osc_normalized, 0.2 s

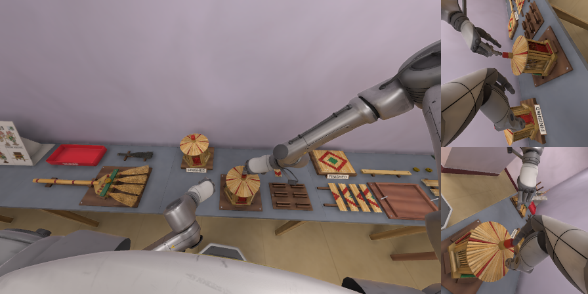R 495 -84 233, 33 11 -94, -22 97 3, 20, tips 14 25 135, 16 76 135, 7 47 80, -11 43 71. L 400 137 216, 55 39 -74, -58 81 0, 42, tips 12 -11 134, 16 -91 136, 7 -47 80, -11 -43 71. Base. Camera 129 11 855, 62 9 -78, 14 -99 0

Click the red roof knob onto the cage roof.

[0.001, 0.000, -0.037, 0.000, 0.000, 0.000, 0.60, 0.000, 0.000, 0.000, 0.000, 0.000, 0.000, 0.000, 0.000, 0.000, 0.000, 0.000, 0.000, -0.001, 0.002, 0.000, 0.000, 0.000, 0.000, 0.19, 0.000, 0.000, 0.000, 0.000, 0.000, 0.000, 0.000, 0.000, 0.000, 0.000, 0.000, 0.000, 0.000, 0.000, 0.000]
